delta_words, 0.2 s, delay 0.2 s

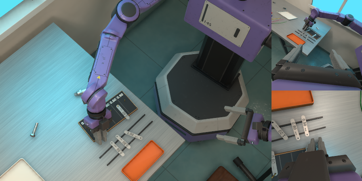R -46 1630 558, 11 88 -47, -74 -24 -63, 13. L 380 1430 554, -84 42 33, 31 -13 94, 94. Camera 1654, 5 90 42, 100 -5 0

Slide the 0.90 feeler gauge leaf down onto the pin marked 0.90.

R right 2 up 7 away 1 tipaway 0 open 13 L right 0
